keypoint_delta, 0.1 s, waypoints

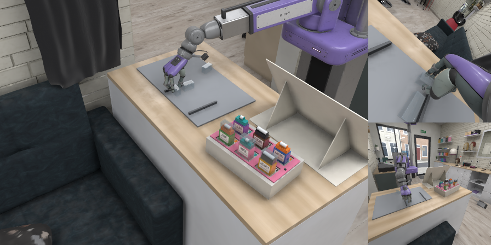R -30 950 1322, 0 100 0, -79 0 -61, 20, tips 15 29 122, 24 64 123, 6 65 123, -8 29 71, -17 31 61. Base. Camera 1869, 1 65 76, 100 -1 0

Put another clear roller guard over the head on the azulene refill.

R509466489489501491513501509t501509498i500495499m500497499r500499496l501500498 B500500500
